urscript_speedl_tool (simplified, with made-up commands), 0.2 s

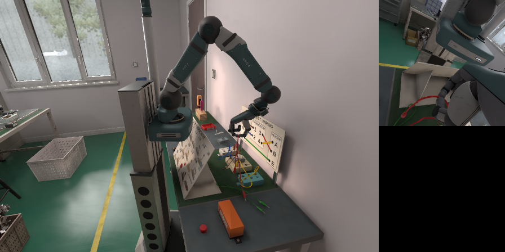R 207 397 743, -7 99 -14, -89 0 45, 0, tips 18 37 106, 20 48 107, 6 45 64. Base. Camera 1491, -2 40 92, 100 4 0

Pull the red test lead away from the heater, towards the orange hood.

speedl(in_tool([0.036, -0.010, -0.156, 0.01, 0.00, 0.03]), a=5)
rq_move(254)
set_thumb([-0.002, 0.006, 0.001])
set_index([0.000, 0.000, 0.000])
set_middle([0.000, 0.000, 0.000])
set_base([0.000, 0.000, 0.00])
